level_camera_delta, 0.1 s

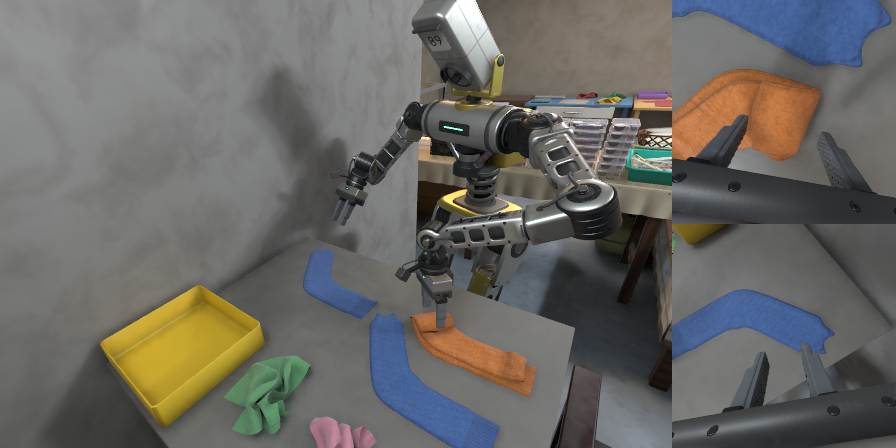R -31 492 994, -48 82 -31, -53 0 84, 36. L 197 595 635, 2 99 -12, -13 12 98, 80. Base. Camera 637, -4 45 89, 100 8 0

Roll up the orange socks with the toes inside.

R500500500 L500515500500500500500
